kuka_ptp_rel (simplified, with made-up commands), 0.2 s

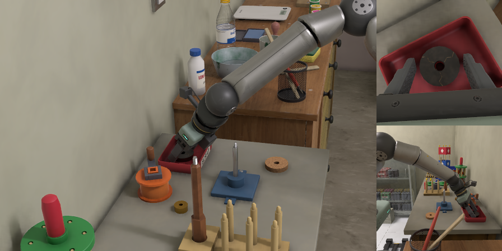R joints 40 50 57 99 -90 47 -96, 695 -67 781, 54 -23 -81, -40 -92 0, 67. Torso joints 344. Camera 293 1104 1518, 27 -84 -47, -96 -28 -5

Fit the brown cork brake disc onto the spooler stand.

PTP_REL {A1 0.60, A2 -1.87, A3 1.09, A4 -0.08, A5 2.75, A6 0.79, A7 -1.59}
GRIP(73.4)
